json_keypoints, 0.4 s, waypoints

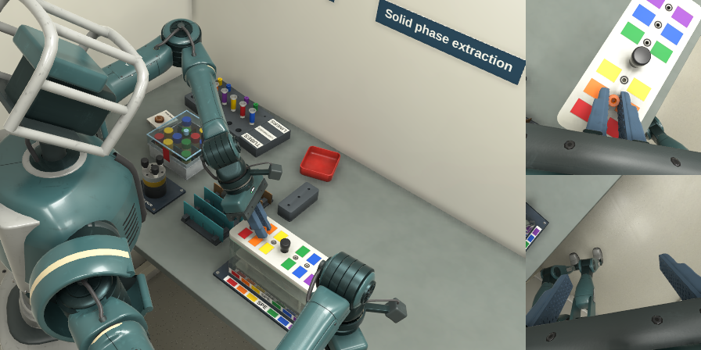R 381 -380 276, 0 0 -100, 0 -100 0, 110. L 408 11 163, 37 -29 -88, -64 -77 -1, 13. Base. Camera 60 -855 1188, 27 68 -68, 95 -32 6
{"right": {"points": [380.4, -379.8, 396.1, 380.7, -315.3, 275.8, 380.7, -445.3, 276.4]}, "left": {"points": [364.6, 46.2, 269.2, 397.9, -1.6, 163.0, 418.9, 23.5, 163.4]}, "base": [0.0, 0.0, 0.000]}

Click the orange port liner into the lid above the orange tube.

{"right": {"points": [381.2, -379.9, 396.6, 381.5, -315.4, 276.3, 381.5, -445.4, 276.8]}, "left": {"points": [366.1, 46.2, 269.8, 394.7, -5.5, 163.3, 422.3, 27.4, 163.3]}, "base": [0.1, -0.1, 0.000]}
